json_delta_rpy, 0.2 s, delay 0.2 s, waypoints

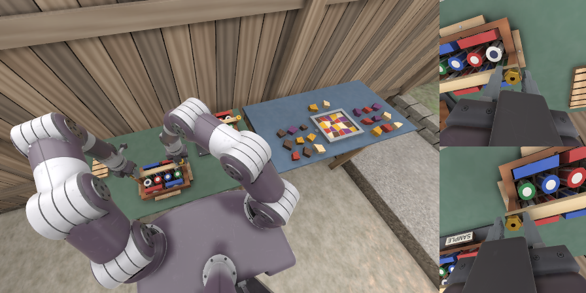R 420 58 155, 0 -1 -100, 10 99 -1, 38. L 421 302 154, -1 0 -100, 43 90 0, 38. Base. Camera 8 -19 909, 50 -16 -85, -31 -95 0

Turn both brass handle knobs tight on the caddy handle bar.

{"right": {"position": {"x": -0.6, "y": 0.4, "z": 0.2}, "rotation": {"roll": -0.1, "pitch": -0.5, "yaw": -34.9}, "grip": 0.23}, "left": {"position": {"x": 0.5, "y": 0.3, "z": 0.1}, "rotation": {"roll": -0.1, "pitch": 0.1, "yaw": -34.9}, "grip": 0.24}, "base": {"forward": 0.1, "left": -0.8, "turn_left": 0.0}}
